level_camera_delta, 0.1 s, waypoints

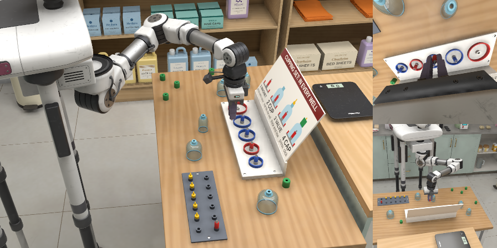R 139 886 1199, 0 100 -1, -9 1 100, 12. Base. Camera 991, -1 61 79, 100 2 0

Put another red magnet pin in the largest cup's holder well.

R534521636500500499488 B500500500
